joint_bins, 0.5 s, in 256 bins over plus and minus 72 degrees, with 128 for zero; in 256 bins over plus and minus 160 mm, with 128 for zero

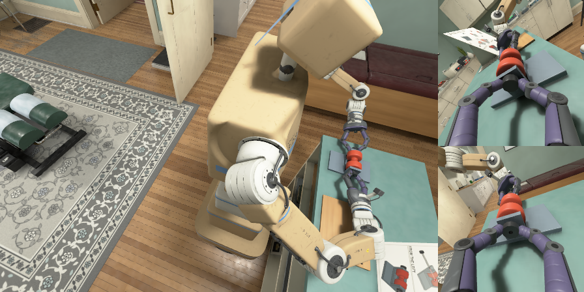R joints 50 14 -68 61 -40 32 140, 405 73 911, -6 98 -21, 93 -2 -37, 20, tips 0 -19 145, 0 18 145. L joints 43 47 -57 62 -57 55 67, 406 214 911, 10 -98 -18, -83 2 -56, 21, tips 0 18 145, 0 -19 146. Torso joints 532. Base. Camera 21 -482 1656, -19 53 -82, 93 37 2

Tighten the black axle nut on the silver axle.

133 120 127 108 117 142 142 11 128 128 128 128 128 128 120 130 131 134 141 129 109 12 128 128 128 128 128 128 128 128 128 128
